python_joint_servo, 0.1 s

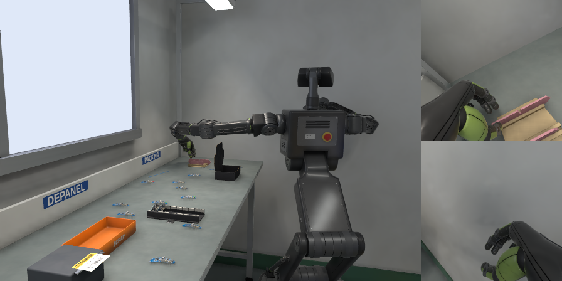R joints 81 46 -58 125 62 -103 68, 446 -162 193, 0 0 -100, 100 -1 0, 22, tips 15 28 124, 24 65 126, 6 65 126, -10 40 66, -21 39 60. L joints 40 81 -37 50 121 -76 -52, 402 622 54, -8 -24 -97, -95 30 1, 22, tips 15 -28 124, 24 -65 126, 6 -65 125, -10 -40 66, -21 -39 60. Torso joints 382. Base. Camera -1659 595 444, 99 -4 -14, -4 -100 1
right.servo_j([1.418, 0.802, -1.017, 2.182, 1.085, -1.805, 1.179])
right.gripper.move(0.022)
right.move_thumb(0.015, 0.028, 0.124)
right.move_index(0.024, 0.065, 0.126)
right.move_middle(0.006, 0.065, 0.126)
right.move_ring(-0.010, 0.040, 0.066)
right.move_little(-0.021, 0.039, 0.060)
left.servo_j([0.696, 1.418, -0.647, 0.870, 2.106, -1.334, -0.910])
left.gripper.move(0.022)
left.move_thumb(0.015, -0.028, 0.124)
left.move_index(0.024, -0.065, 0.126)
left.move_middle(0.006, -0.065, 0.125)
left.move_ring(-0.010, -0.040, 0.066)
left.move_little(-0.021, -0.039, 0.060)
torso.move(0.382)
base.move(0.000, 0.000, 0.000)

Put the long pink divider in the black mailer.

right.servo_j([1.417, 0.802, -1.018, 2.181, 1.085, -1.805, 1.178])
right.gripper.move(0.021)
right.move_thumb(0.015, 0.029, 0.125)
right.move_index(0.024, 0.065, 0.125)
right.move_middle(0.006, 0.066, 0.125)
right.move_ring(-0.010, 0.040, 0.067)
left.servo_j([0.628, 1.426, -0.650, 0.879, 2.166, -1.284, -0.940])
left.gripper.move(0.021)
left.move_thumb(0.015, -0.029, 0.125)
left.move_index(0.024, -0.065, 0.125)
left.move_ring(-0.010, -0.040, 0.067)
